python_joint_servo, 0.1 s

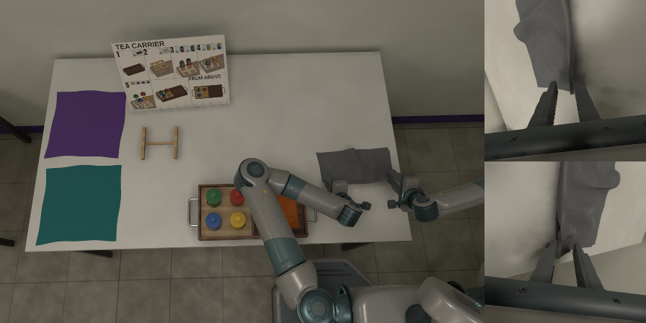R joints 88 40 -111 142 32 -89 17, 535 -157 29, 64 3 -77, 76 3 64, 31. L joints 84 26 -106 139 36 -101 26, 524 93 28, 64 2 -76, -76 -3 -64, 30. Torso joints 637. Base. Camera 141 436 1417, 32 0 -95, -1 -100 0
right.servo_j([1.535, 0.690, -1.932, 2.481, 0.561, -1.546, 0.298])
right.gripper.move(0.031)
left.servo_j([1.466, 0.462, -1.845, 2.430, 0.635, -1.758, 0.454])
left.gripper.move(0.030)
torso.move(0.637)
base.move(0.000, 0.000, 0.000)

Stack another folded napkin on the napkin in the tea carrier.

right.servo_j([1.546, 0.693, -1.922, 2.489, 0.604, -1.542, 0.295])
left.servo_j([1.472, 0.462, -1.828, 2.438, 0.678, -1.757, 0.453])
